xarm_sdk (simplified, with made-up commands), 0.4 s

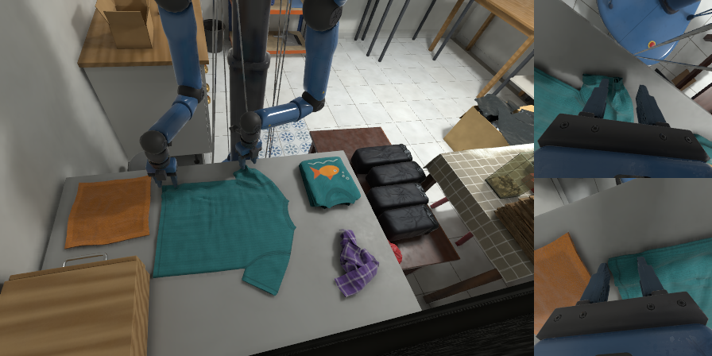R 370 -258 36, 0 0 -100, -16 99 0, 46. L 234 37 37, 0 0 -100, -63 78 0, 46. Base. Camera 933 63 900, -59 5 -81, -5 99 10
right.set_servo_cartesian([369.8, -258.0, 36.1, -179.8, 0.0, -170.9])
right.set_gripper_position(419)
left.set_servo_cartesian([233.7, 36.5, 37.1, 179.9, 0.0, -141.0])
left.set_gripper_position(419)
base.move(0.0, 0.0, 0.0)

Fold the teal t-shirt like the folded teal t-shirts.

right.set_servo_cartesian([371.9, -258.8, 37.6, -180.2, 0.1, -187.3])
right.set_gripper_position(374)
left.set_servo_cartesian([238.5, 33.4, 39.7, 179.9, 0.0, -157.6])
left.set_gripper_position(354)
base.move(-0.1, -0.1, 0.0)
